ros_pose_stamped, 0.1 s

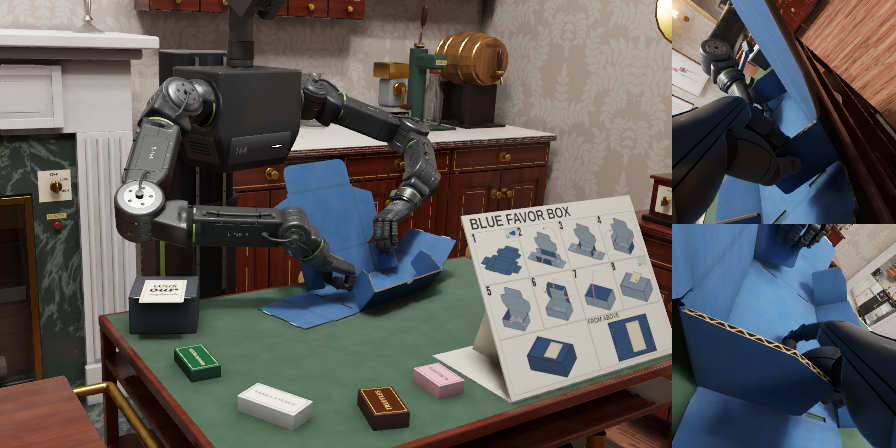R 455 -92 3, 4 10 -99, 36 93 11, 0, tips 28 65 79, 24 93 102, 5 34 53, -8 32 49, -19 32 46. L 422 108 61, 14 -22 -97, 16 97 -20, 0, tips 14 -34 104, 18 -45 106, 4 -44 105, -11 -42 104, -24 -41 92. Base. Camera 1396 -1247 556, -62 74 -26, 76 65 4
right_pose: {position: {x: 0.4547, y: -0.0924, z: 0.0029}, orientation: {x: 0.184, y: 0.981, z: 0.054, w: 0.010}}
right_gripper: {position: 0.0000}
right_thumb: {thumb_x: 0.0278, thumb_y: 0.0654, thumb_z: 0.0794}
right_index: {index_x: 0.0240, index_y: 0.0925, index_z: 0.1021}
right_middle: {middle_x: 0.0048, middle_y: 0.0339, middle_z: 0.0535}
right_ring: {ring_x: -0.0084, ring_y: 0.0320, ring_z: 0.0493}
right_little: {little_x: -0.0188, little_y: 0.0316, little_z: 0.0461}
left_pose: {position: {x: 0.4217, y: 0.1082, z: 0.0615}, orientation: {x: 0.071, y: 0.989, z: -0.105, w: 0.079}}
left_gripper: {position: 0.0000}
left_thumb: {thumb_x: 0.0138, thumb_y: -0.0340, thumb_z: 0.1041}
left_index: {index_x: 0.0183, index_y: -0.0446, index_z: 0.1059}
left_middle: {middle_x: 0.0038, middle_y: -0.0438, middle_z: 0.1051}
left_ring: {ring_x: -0.0110, ring_y: -0.0423, ring_z: 0.1036}
left_little: {little_x: -0.0238, little_y: -0.0409, little_z: 0.0917}
base: {forward: 0.0000, left: 0.0000, turn_left: 0.000}

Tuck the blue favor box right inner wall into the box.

right_pose: {position: {x: 0.4547, y: -0.0973, z: 0.0211}, orientation: {x: 0.193, y: 0.980, z: 0.045, w: 0.009}}
right_thumb: {thumb_x: 0.0278, thumb_y: 0.0653, thumb_z: 0.0798}
right_index: {index_x: 0.0252, index_y: 0.0862, index_z: 0.1041}
right_ring: {ring_x: -0.0085, ring_y: 0.0321, ring_z: 0.0493}
right_little: {little_x: -0.0187, little_y: 0.0316, little_z: 0.0462}
left_pose: {position: {x: 0.4474, y: 0.1024, z: 0.0485}, orientation: {x: 0.095, y: 0.989, z: -0.106, w: -0.027}}
left_gripper: {position: 0.0006}
left_thumb: {thumb_x: 0.0163, thumb_y: -0.0617, thumb_z: 0.0886}
left_index: {index_x: 0.0162, index_y: -0.0256, index_z: 0.0969}
left_middle: {middle_x: 0.0043, middle_y: -0.0358, middle_z: 0.1011}
left_ring: {ring_x: -0.0090, ring_y: -0.0343, ring_z: 0.0996}
left_little: {little_x: -0.0228, little_y: -0.0399, little_z: 0.0917}
